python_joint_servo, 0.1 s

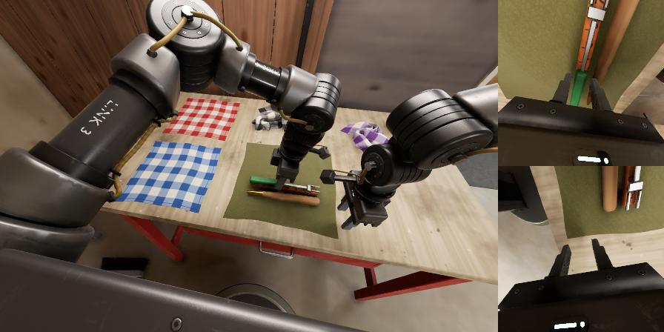R joints 112 27 -111 138 -69 5 104, 374 -187 889, 0 0 -100, 100 8 0, 40. L joints 107 -10 -113 89 -72 19 96, 472 -15 866, -1 13 -99, -100 2 1, 35. Torso joints 648. Base. Camera 125 14 1339, 63 12 -77, 18 -98 0
right.servo_j([1.959, 0.474, -1.935, 2.417, -1.196, 0.092, 1.820])
right.gripper.move(0.040)
left.servo_j([1.876, -0.174, -1.972, 1.557, -1.258, 0.331, 1.680])
left.gripper.move(0.035)
torso.move(0.648)
base.move(0.000, 0.000, 0.000)

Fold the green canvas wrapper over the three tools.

right.servo_j([1.954, 0.466, -1.928, 2.416, -1.200, 0.093, 1.714])
right.gripper.move(0.043)
left.servo_j([1.906, -0.143, -1.948, 1.607, -1.252, 0.338, 1.632])
